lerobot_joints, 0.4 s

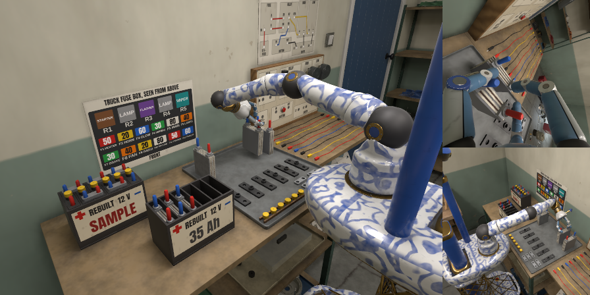R joints 13 77 50 50 74 -101 0, 688 -150 208, 1 -87 -50, -86 -26 44, 51, tips 0 -42 146, -1 0 135, -48 29 145. Torso joints 593. Base. Camera -193 747 666, 71 -55 -45, -63 -78 -4
{"j1.pos": 12.6, "j2.pos": 77.4, "j3.pos": 50.5, "j4.pos": 50.3, "j5.pos": 74.3, "j6.pos": -100.5, "j7.pos": 0.2, "grip.pos": 36, "thumb_x.pos": 0.0, "thumb_y.pos": -42.2, "thumb_z.pos": 145.7, "index_x.pos": -0.8, "index_y.pos": -0.3, "index_z.pos": 134.9, "middle_x.pos": -48.5, "middle_y.pos": 29.5, "middle_z.pos": 145.4, "t1.pos": 592.6, "forward.pos": 0.0, "left.pos": 0.0, "turn_left.pos": 0.0}

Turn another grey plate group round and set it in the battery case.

{"j1.pos": 15.7, "j2.pos": 72.2, "j3.pos": 51.8, "j4.pos": 59.8, "j5.pos": 74.3, "j6.pos": -98.9, "j7.pos": -0.2, "grip.pos": 25, "thumb_x.pos": 0.0, "thumb_y.pos": -18.6, "thumb_z.pos": 139.9, "index_x.pos": -1.0, "index_y.pos": -0.3, "index_z.pos": 134.9, "middle_x.pos": -21.1, "middle_y.pos": 4.1, "middle_z.pos": 140.5, "t1.pos": 593.1, "forward.pos": 0.1, "left.pos": 0.0, "turn_left.pos": 0.0}
